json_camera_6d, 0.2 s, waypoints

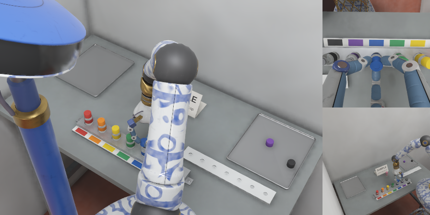R -52 105 1345, -14 82 55, -45 -55 71, 19, tips 0 -18 146, 16 9 146, -15 8 146. Base. Camera 1134, 0 -69 -72
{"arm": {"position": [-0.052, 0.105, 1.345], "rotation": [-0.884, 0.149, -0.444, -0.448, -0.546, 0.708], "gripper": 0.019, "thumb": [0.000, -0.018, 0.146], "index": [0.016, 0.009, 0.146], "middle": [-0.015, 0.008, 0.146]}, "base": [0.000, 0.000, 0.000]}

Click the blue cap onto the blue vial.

{"arm": {"position": [-0.051, 0.104, 1.347], "rotation": [-0.880, 0.126, -0.459, -0.450, -0.533, 0.716], "gripper": 0.004, "thumb": [0.000, -0.006, 0.141], "index": [0.001, 0.000, 0.138], "middle": [0.000, -0.001, 0.138]}, "base": [0.000, 0.000, 0.000]}
